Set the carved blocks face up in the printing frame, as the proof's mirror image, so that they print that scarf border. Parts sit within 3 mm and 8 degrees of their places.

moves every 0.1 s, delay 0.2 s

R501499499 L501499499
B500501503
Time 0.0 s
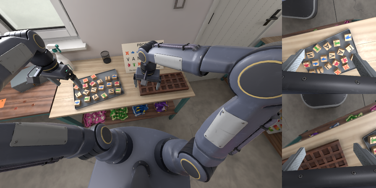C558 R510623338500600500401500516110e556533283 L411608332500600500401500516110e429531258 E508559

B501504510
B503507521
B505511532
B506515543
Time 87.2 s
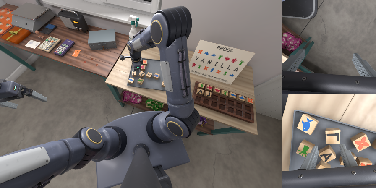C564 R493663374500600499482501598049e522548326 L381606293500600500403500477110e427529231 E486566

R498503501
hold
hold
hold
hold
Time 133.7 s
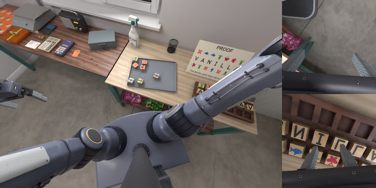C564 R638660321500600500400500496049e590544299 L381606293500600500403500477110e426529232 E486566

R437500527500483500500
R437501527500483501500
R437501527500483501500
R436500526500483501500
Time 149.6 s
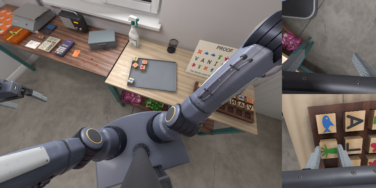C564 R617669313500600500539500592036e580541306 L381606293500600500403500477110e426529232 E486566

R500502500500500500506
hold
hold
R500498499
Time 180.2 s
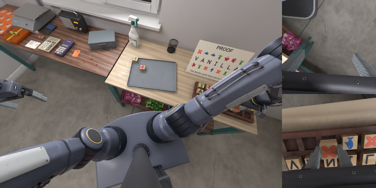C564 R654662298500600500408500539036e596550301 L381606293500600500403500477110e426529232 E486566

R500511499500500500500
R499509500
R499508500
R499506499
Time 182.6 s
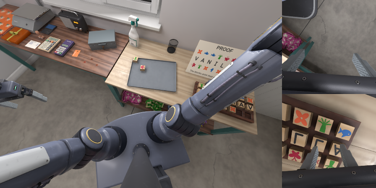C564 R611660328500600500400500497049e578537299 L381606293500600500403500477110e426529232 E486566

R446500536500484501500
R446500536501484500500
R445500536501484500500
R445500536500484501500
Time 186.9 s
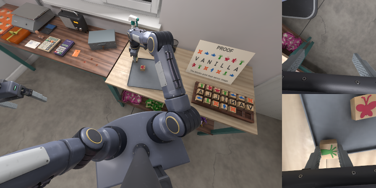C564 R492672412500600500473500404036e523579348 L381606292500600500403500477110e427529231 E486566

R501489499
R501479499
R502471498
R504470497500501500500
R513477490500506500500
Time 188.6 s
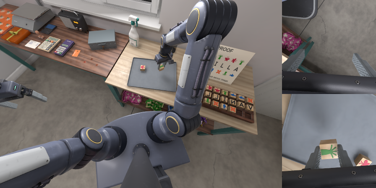C564 R543659377500600500406500467036e547544325 L381606293500600500403500477110e427529231 E486566

R557500462499529499500
R558500462499529499500
R558499462500530500500
R557499462500529500500
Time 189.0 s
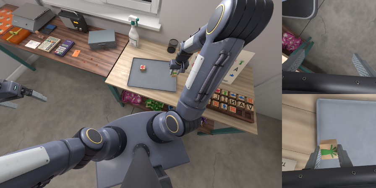C564 R569659359500600500401500514036e558538313 L381606293500600500403500477110e426529231 E486566

R558499462500530500500
R558500462500530500500
R557500462500530499500
R557500462499530499500
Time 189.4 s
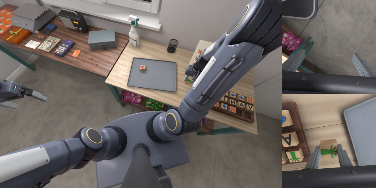C564 R592659344499600500415499553036e567536306 L381606293500600500403500477110e426529232 E486566

R557499462499529500500
R558499462500529500500
R558499462500529499500
R556500463500529499500
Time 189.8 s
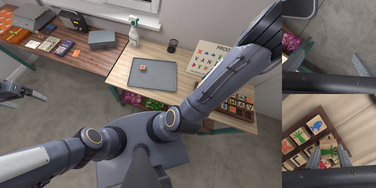C564 R615659328499600500445500583036e574538304 L381606293500600500403500477110e426529232 E486566

R556500463500530500500
R557499462500530500500
R557499462500529500500
R558499462500530499500
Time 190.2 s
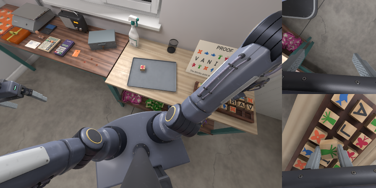C564 R637659313499600500483500599036e583544307 L381606293500600500403500477110e426529232 E486566

R555500464500529499500
R548502468500526499500
R537505474500521500500
R525508483500515500500
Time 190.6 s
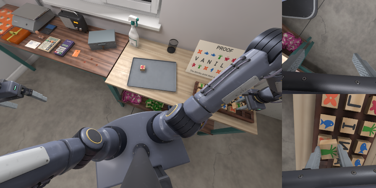C564 R659659298500600500524500597036e596555309 L381606293500600500403500477110e426529232 E486566

R515508490500509499500
R507506495500504499500
hold
hold
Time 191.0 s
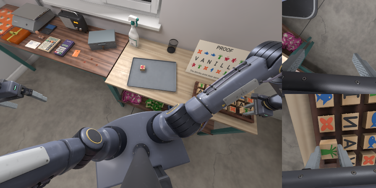C564 R667662293500600500538500592036e602562309 L381606293500600500403500477110e426529232 E486566

hold
hold
hold
R498499500
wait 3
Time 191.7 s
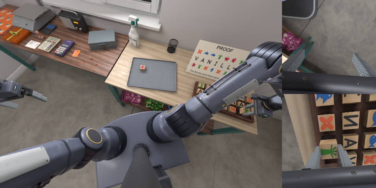C564 R667662293500600500538500592036e602562309 L381606293500600500403500477110e426529232 E486566

R499505499
R499511499e504508505
R499514499
R499511500
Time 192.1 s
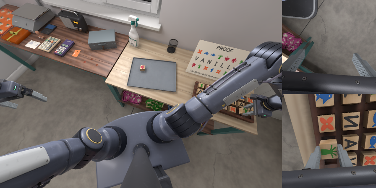C564 R667665292500600500538500592036e603563310 L381606293500600500403500477110e426529232 E486566

R499509499
R500507499
R500506499
R499504500500500500510
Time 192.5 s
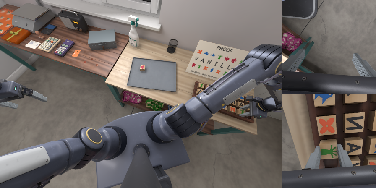C564 R666669292500600500538500592036e604566311 L381607293500600500403500477110e426529232 E486566

R499502500500500500506
hold
hold
hold
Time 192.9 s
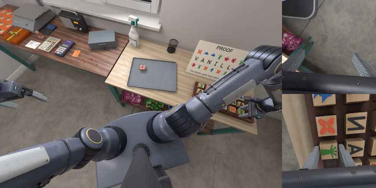C564 R666671292500600500538500592046e605567311 L381607293500600500403500477110e426529232 E486566

hold
R500497500
R500489499
R499480500
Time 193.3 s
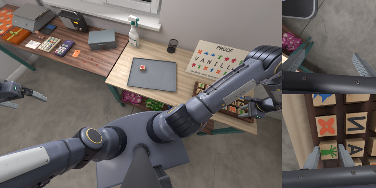C564 R666671292500600500538500592042e605567311 L381607293500600500403500477110e426529232 E486566

R494477502
R489478505500500500507
R477483512
R465489520500499500500
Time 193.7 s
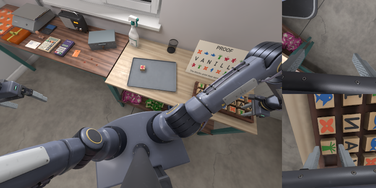C564 R665662294500600500538500592042e601561310 L381607293500600500403500477110e426529232 E486566

R453495527500498500500
R445498531500498500500
R442500532500498500500
R442500533500497501500
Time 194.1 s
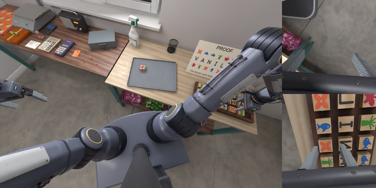C564 R647660304500600500536500593049e588550311 L381607293500600500403500477110e426529232 E486566

R442500533500497501500
R442500533500498500500
R441501533500498500500e466486500
R442500533500497500500e467490502
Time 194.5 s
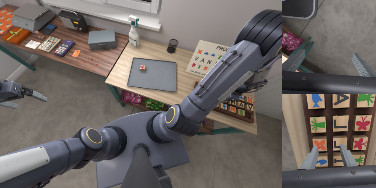C564 R627660316500600500533500594049e578543311 L381607293500600500403500477110e426529232 E486566

R443500533500497501500e467492504
R443500533
R442500533500498500500
R442500533500497500500
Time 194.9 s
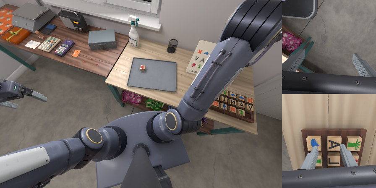C564 R604660330500600500530500595049e564538311 L381606293500600500403500477110e426529232 E486566

R441500533501497500500
R443501533501497501500
R442500533
R442500534500498501500
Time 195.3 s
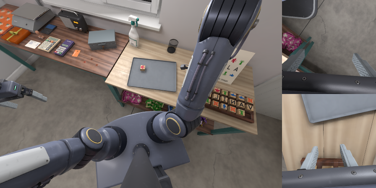C564 R581660344501600500527500596049e549537315 L381606293500600500403500477110e426529231 E486566

R443500532500497500500
R443500532
R443500532501498501500
R444500532501497501500
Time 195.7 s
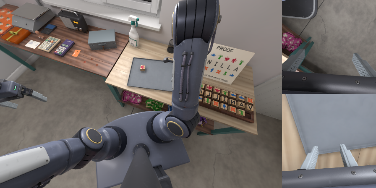C564 R555661360501600499523500597049e529541319 L381606293500600500403500477110e427529231 E486566

R442501533
R444500532500497500500
R443500533
R444500532500498501500
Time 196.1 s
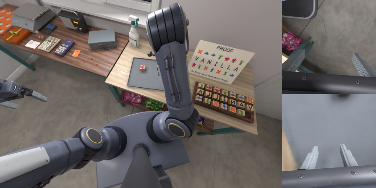C564 R534661372500600500521500598049e518545320 L381606293500600500403500477110e427529231 E486566

R450504528501498501500
R461507523501498501500
R473510516500498500500
R483511510
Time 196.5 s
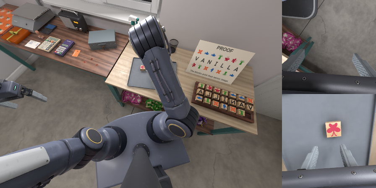C564 R513662385500600500517500598049e506554323 L381607293500600500403500477110e427529231 E486566

R492508505
R498503502501500501500
hold
hold
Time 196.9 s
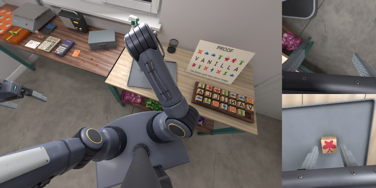C564 R506666389500600500516500599049e502561327 L381607293500600500403500477110e427529231 E486566

R501499499
hold
R502499499
R503499499
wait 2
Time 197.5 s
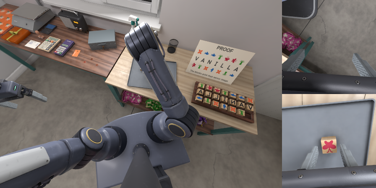C564 R506666389500600500516500599049e502560326 L381606293500600500403500477110e427529231 E486566

hold
R501510500
R501519500
R501518500
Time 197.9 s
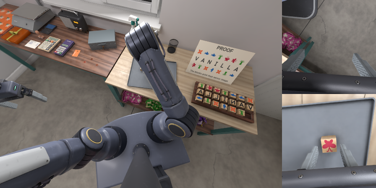C564 R507666389500600500516500599049e503560326 L381606293500600500403500477110e427529231 E486566

R500510500500500500482
hold
hold
R501499499
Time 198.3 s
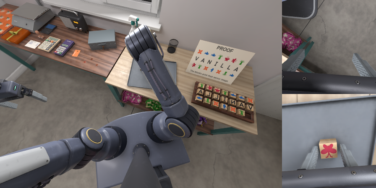C564 R507672389500600500516500599049e502564329 L381606293500600500403500477110e427529231 E486566

hold
hold
R501497499
R501489499
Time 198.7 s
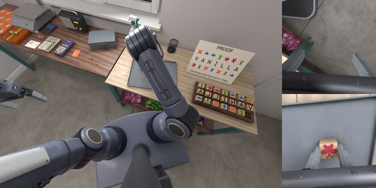C564 R507672389500600500516500599036e502564329 L381606293500600500403500477110e427529231 E486566

R501479499500500500493
R502472499e501487490
R505471497e502486489
R514477492
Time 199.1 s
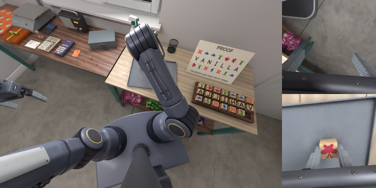C564 R507666389500600500516500599036e503560326 L381607293500600500403500477110e427529231 E486566

R526485485500501500500
R540492477500502500500
R549497472500502500500
R557499468500502500500
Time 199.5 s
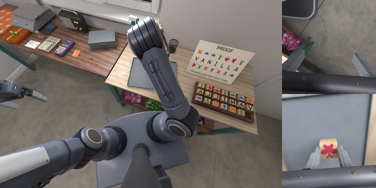C564 R514659385500600500517500599036e505555323 L381607293500600500403500477110e427529231 E486566

R560499467500503500500
R561499466
R562500465499502500500
R560500465499502500500
